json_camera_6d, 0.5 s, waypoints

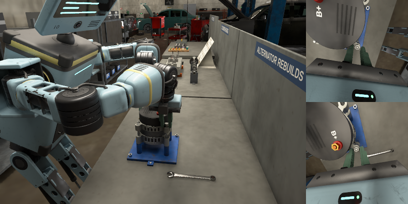R 51 82 842, 8 83 56, 97 6 -23, 19. L -40 28 977, -3 98 19, -97 -7 23, 21. Base. Camera 1397, -2 -92 -38
{"right": {"position": [0.051, 0.082, 0.842], "rotation": [0.223, -0.560, 0.798, 0.972, 0.064, -0.226], "gripper": 0.019}, "left": {"position": [-0.040, 0.028, 0.977], "rotation": [-0.235, 0.179, -0.955, -0.972, -0.070, 0.226], "gripper": 0.021}, "base": [0.000, 0.000, 0.000]}

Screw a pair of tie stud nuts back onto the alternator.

{"right": {"position": [0.059, 0.082, 0.844], "rotation": [-0.662, -0.453, 0.597, 0.740, -0.269, 0.617], "gripper": 0.019}, "left": {"position": [-0.046, 0.029, 0.975], "rotation": [0.653, 0.064, -0.754, -0.738, 0.273, -0.617], "gripper": 0.019}, "base": [0.000, 0.000, 0.000]}
